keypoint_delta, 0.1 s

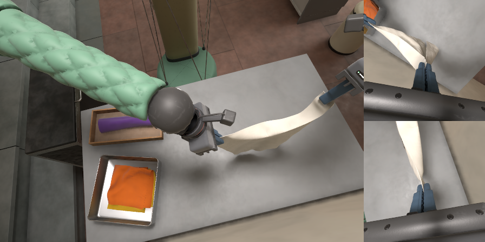R 45 524 140, 49 87 -5, 12 -12 -98, 2. L 282 423 203, -27 96 -6, 85 27 46, 2. Base. Camera 830, -9 93 35, 99 10 0

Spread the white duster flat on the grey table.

R507476496463516501463519509 L503517499491499498499501501 B500500500
